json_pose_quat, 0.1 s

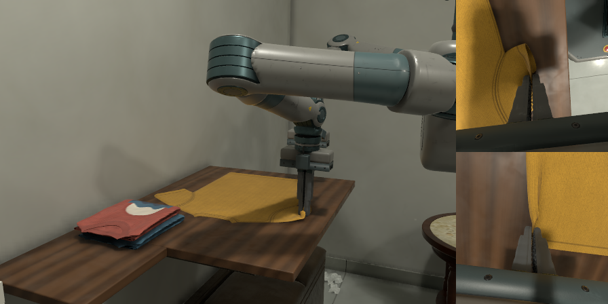R 473 -164 14, 2 0 -100, 100 1 2, 4. L 397 126 14, 2 0 -100, -100 0 -2, 4. Base. Camera 100 1191 403, 43 -88 -21, -90 -44 -1
{"right": {"position": [0.473, -0.164, 0.014], "rotation": [0.006, 0.705, 0.709, 0.005], "gripper": 0.004}, "left": {"position": [0.397, 0.126, 0.014], "rotation": [0.006, -0.708, 0.706, -0.007], "gripper": 0.004}, "base": [0.000, 0.000, 0.000]}

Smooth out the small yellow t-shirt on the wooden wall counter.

{"right": {"position": [0.476, -0.165, 0.016], "rotation": [0.000, 0.705, 0.710, -0.001], "gripper": 0.002}, "left": {"position": [0.400, 0.127, 0.023], "rotation": [-0.002, -0.709, 0.705, 0.001], "gripper": 0.003}}
